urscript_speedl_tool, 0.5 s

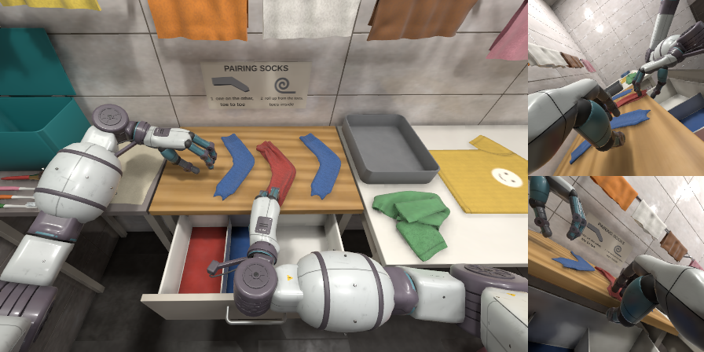R 10 567 381, 14 74 66, 16 -67 73, 36, tips 21 30 154, 31 86 155, 6 86 155. L -187 507 499, 50 86 0, -86 50 0, 36, tips 21 -30 154, 30 -86 155, 6 -86 155. Base. Head 0 48. Camera 1409, 0 74 67, 100 0 0

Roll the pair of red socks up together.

speedl(in_tool([-0.002, -0.014, -0.012, 0.00, 0.03, -0.01]), a=5) # right
rq_move(179) # right
set_thumb([0.000, 0.000, 0.000]) # right
set_index([-0.002, 0.001, 0.000]) # right
set_middle([0.000, -0.002, 0.001]) # right
speedl(in_tool([0.000, 0.000, 0.000, 0.00, 0.00, 0.00]), a=5) # left
rq_move(177) # left
set_thumb([0.000, 0.000, 0.000]) # left
set_index([0.000, 0.000, 0.000]) # left
set_middle([0.000, 0.000, 0.000]) # left
set_base([0.000, 0.000, 0.000])
set_head([0.00, 0.00])
